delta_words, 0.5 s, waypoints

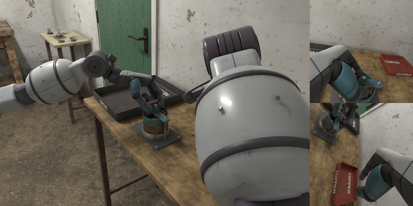R 215 323 520, 50 86 3, -7 0 100, 10, tips 21 36 153, 23 79 155, 9 55 93. L -1 419 751, 48 71 -51, -73 0 -68, 22, tips 21 -29 153, 22 -88 155, 9 -54 92. Camera 532, 0 48 88, 100 -1 0

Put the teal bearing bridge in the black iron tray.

R open 1t500500500i500500500m500500500 L down 5 tipaway 0 close 7t500495500i500504500m500500500
